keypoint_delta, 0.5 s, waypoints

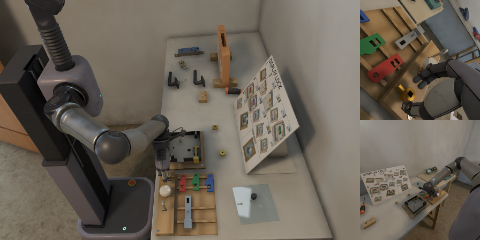R -128 928 644, 0 100 0, 0 0 -100, 32, tips 12 17 104, 20 61 105, 5 61 105, -9 33 56. Base. Camera 1778, -6 70 71, 100 9 0

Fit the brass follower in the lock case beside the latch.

R500513500499499495498500505t500504500i500496500m500497500r500500500
